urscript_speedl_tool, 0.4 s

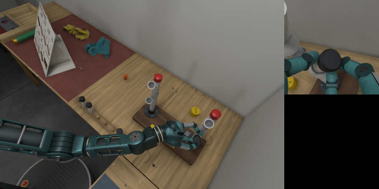R 246 625 233, 90 44 -5, -37 70 -61, 16, tips 0 -32 154, 7 4 152, -8 4 152. Base. Camera 832, 5 81 58, 100 -6 0

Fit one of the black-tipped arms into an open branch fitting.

speedl(in_tool([-0.001, 0.006, 0.000, 0.04, 0.01, 0.04]), a=5)
rq_move(222)
set_thumb([0.000, -0.048, 0.015])
set_index([0.017, 0.009, 0.009])
set_middle([-0.022, 0.012, 0.012])
set_base([0.000, 0.000, 0.000])
